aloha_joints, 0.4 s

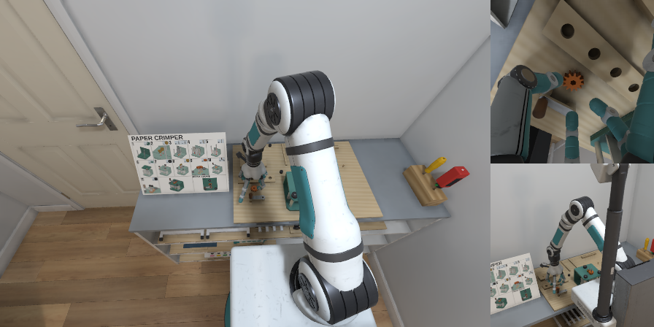R joints -15 42 111 -2 31 123, 511 120 74, -6 -4 -100, -26 -96 6, 48, tips 0 -32 147, 113 -36 129, 19 26 147, -19 26 146, -112 -36 130. Torso joints 768. Base. Camera 16 184 905, 59 -3 -81, -5 -100 0
[-0.270, 0.738, 1.938, -0.041, 0.537, 2.146, 0.30, 0.000, -0.032, 0.147, 0.113, -0.036, 0.129, 0.019, 0.026, 0.147, -0.019, 0.026, 0.146, -0.112, -0.036, 0.130, 0.768, 0.000, 0.000, 0.000]

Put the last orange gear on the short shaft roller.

[-0.262, 0.838, 1.908, -0.029, 0.466, 2.137, 0.30, 0.000, -0.033, 0.147, 0.113, -0.036, 0.129, 0.019, 0.025, 0.147, -0.019, 0.025, 0.147, -0.113, -0.037, 0.129, 0.768, 0.000, 0.000, 0.000]
